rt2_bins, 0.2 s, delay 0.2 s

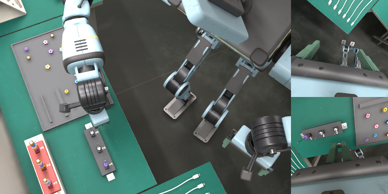R 576 -136 920, 0 0 -100, -42 -91 0, 14. L 426 284 1056, 0 0 -100, 0 -100 0, 110. Base. Camera 833 216 2099, -32 -22 -92, -64 76 4

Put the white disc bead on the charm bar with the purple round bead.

0 149 154 127 128 128 128 230 128 128 128 128 128 128 0 128 128 128
